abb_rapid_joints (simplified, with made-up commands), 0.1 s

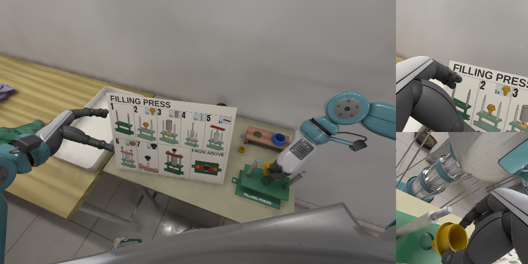R joints 14 77 -30 128 104 -70 -91, 260 -261 161, 15 10 -98, -54 84 0, 25, tips 15 18 124, 15 72 125, 6 45 64. L joints -1 27 4 138 45 -69 53, 412 178 257, 20 -73 -65, -97 -22 -5, 96, tips 15 12 123, 21 -106 124, 4 -106 125. Torso joints 398. Base. Camera 111 -13 623, 56 -10 -82, -18 -98 0
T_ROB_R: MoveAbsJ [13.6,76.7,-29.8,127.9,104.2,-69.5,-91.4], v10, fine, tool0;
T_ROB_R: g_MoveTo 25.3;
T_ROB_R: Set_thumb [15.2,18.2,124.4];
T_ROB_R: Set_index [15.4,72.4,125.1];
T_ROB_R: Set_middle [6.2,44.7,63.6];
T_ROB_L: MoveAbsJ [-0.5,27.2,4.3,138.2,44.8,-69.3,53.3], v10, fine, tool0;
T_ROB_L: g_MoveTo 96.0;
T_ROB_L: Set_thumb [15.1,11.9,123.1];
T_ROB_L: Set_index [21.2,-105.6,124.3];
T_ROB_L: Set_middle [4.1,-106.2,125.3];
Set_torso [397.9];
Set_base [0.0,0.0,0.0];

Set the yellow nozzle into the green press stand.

T_ROB_R: MoveAbsJ [14.2,72.1,-32.7,125.4,101.0,-74.0,-96.4], v200, fine, tool0;
T_ROB_R: g_MoveTo 10.1;
T_ROB_R: Set_thumb [16.2,35.0,121.4];
T_ROB_R: Set_index [17.2,56.2,121.4];
T_ROB_R: Set_middle [6.2,44.7,63.5];
Set_base [-0.3,0.0,0.0];
